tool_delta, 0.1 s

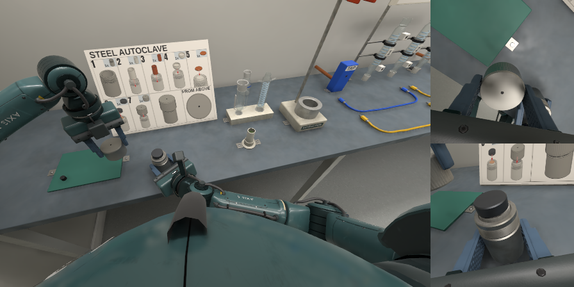R -175 460 312, -66 30 69, 73 0 69, 49. L -291 370 305, -2 100 0, 78 1 63, 58. Base. Head -7 49. Camera 491, 0 76 65, 100 0 0

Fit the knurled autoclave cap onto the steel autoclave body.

R501500499500500500490 L484521482499500482490 B500500500
